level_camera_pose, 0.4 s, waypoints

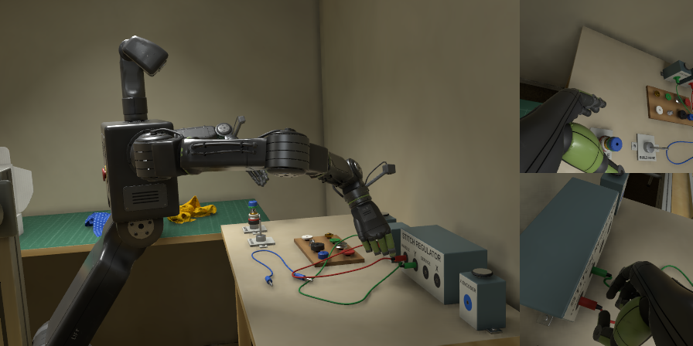R 302 407 1332, 36 89 26, 8 25 -96, 8, tips 18 31 106, 17 65 108, 7 43 74, -10 40 66, -22 39 59. L -43 277 1944, 3 51 -86, -83 -47 -30, 96, tips 15 12 123, 21 -106 124, 4 -106 125, -13 -107 122, -28 -104 102. Base. Camera 471, -1 14 99, 100 5 0
R576602583536589526508525404008t500500500i500500500m500500500r500500500l500500500 L489569736503551414417453470096t500500500i500500500m500500500r500500500l500500500 B500500500

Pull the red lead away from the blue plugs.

R555597581530594516504516401008i500499500l500500499
